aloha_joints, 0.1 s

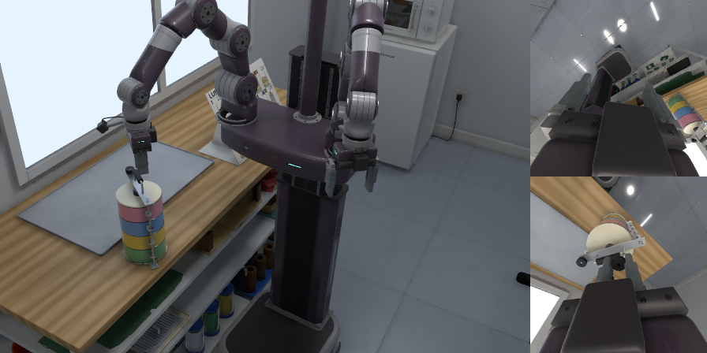R joints 12 10 27 98 0 46 -154, 417 -262 327, -1 0 -100, 61 79 -1, 24. L joints 24 -18 24 125 0 49 20, 269 283 387, 1 0 -100, 71 -71 0, 94. Torso joints 882. Base. Camera 1352 652 1174, -72 -41 -56, -51 86 4
[0.427, -0.319, 0.411, 2.187, 0.003, 0.856, 0.354, 1.00, 0.201, 0.175, 0.464, 1.718, -0.003, 0.795, -2.681, 0.26, 0.882, 0.000, 0.000, 0.000]

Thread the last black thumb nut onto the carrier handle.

[0.428, -0.319, 0.411, 2.187, 0.004, 0.857, 0.353, 1.00, 0.123, 0.235, 0.456, 1.659, 0.015, 0.794, -2.815, 0.00, 0.882, 0.000, 0.000, 0.000]
